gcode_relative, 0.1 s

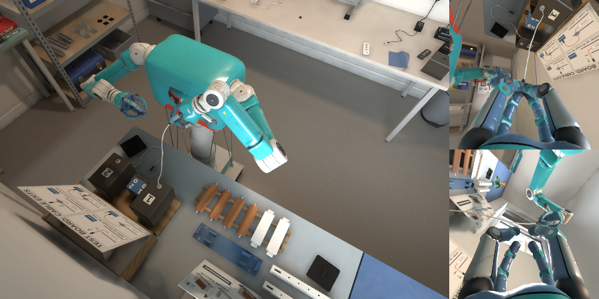R 324 -39 471, 3 100 -1, 23 0 97, 24, tips 0 -18 123, 19 0 123, 0 19 123, -18 0 123. L 340 150 557, 30 -64 -71, 45 75 -48, 2, tips 0 4 121, 7 0 123, 0 -11 123, -7 0 123. Base. Camera 773 596 1337, -46 -26 -85, -51 86 2

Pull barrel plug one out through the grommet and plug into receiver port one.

T1 G91 G1 X0.0 Y0.0 Z0.0 A0.0 B0.0 C0.0 S23.4
T2 G91 G1 X-1.3 Y-8.0 Z-7.8 A-3.8 B0.4 C-1.5 S0.0
T2 M100 (thumb) 0.0 2.0 2.0
T2 M100 (index) 1.0 0.0 2.0
T2 M100 (middle) 0.0 -0.5 2.0
T2 M100 (ring) -1.0 0.0 2.0
